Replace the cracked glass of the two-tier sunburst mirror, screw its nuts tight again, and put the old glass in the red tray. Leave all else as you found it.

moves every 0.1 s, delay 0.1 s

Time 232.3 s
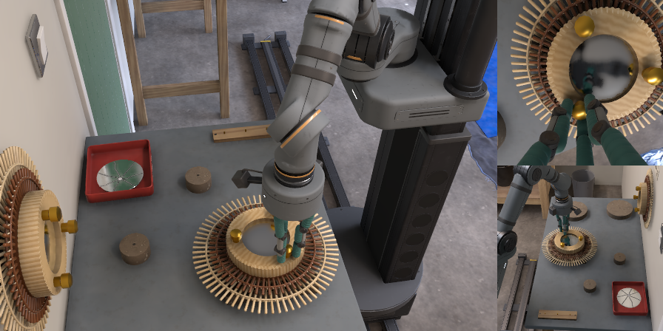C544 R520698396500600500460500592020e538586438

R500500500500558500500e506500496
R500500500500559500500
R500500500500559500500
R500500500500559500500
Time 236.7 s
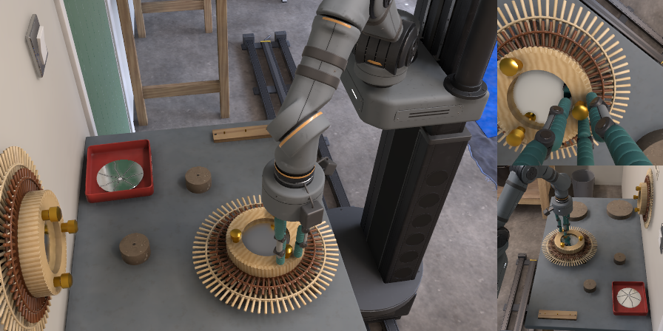C544 R520698396500600500600500504027e543587436

R500500500500442500500
R500500500500441499500
R500500500500441499500
R500500500500441500500
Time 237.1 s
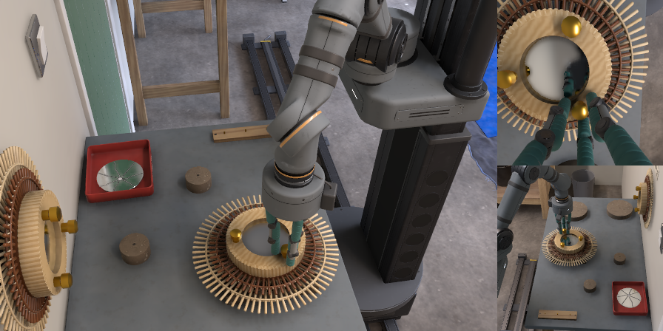C544 R520698396500600500561500579027e541586437

R500500500500442500500
R500500500500442500500
R500500500500446500487
R500500500500465500500
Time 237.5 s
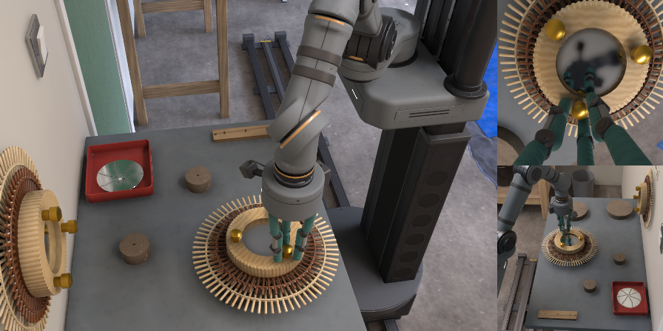C544 R520698396500600500479500598027e539586438

hold
R500500499
R500500499500500500500
hold
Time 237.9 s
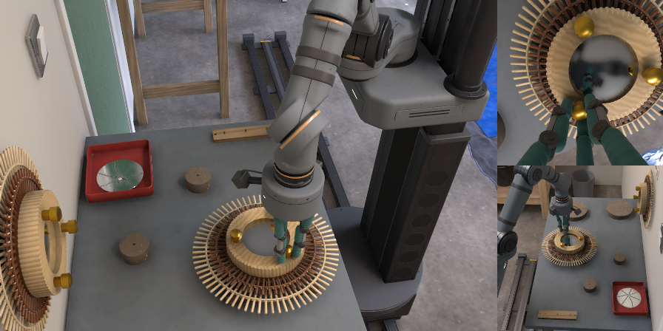C544 R520698396500600500460500592021e538587438

hold
R500500500500500500490
Re504499498
hold
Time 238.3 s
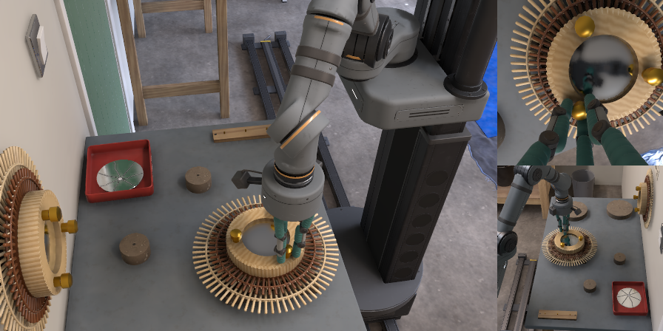C544 R520698396500600500459500591020e538587438

hold
hold
hold
R500500499500525500500
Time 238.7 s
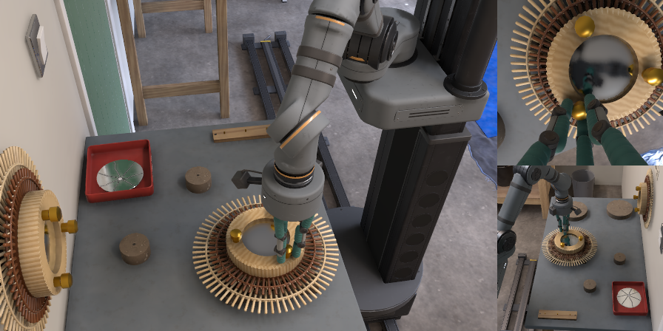C544 R520698396500600500460500591020e539586438

R500500500500549500500
R500500500500557500500
R500500500500558500500
R500500500500559500500
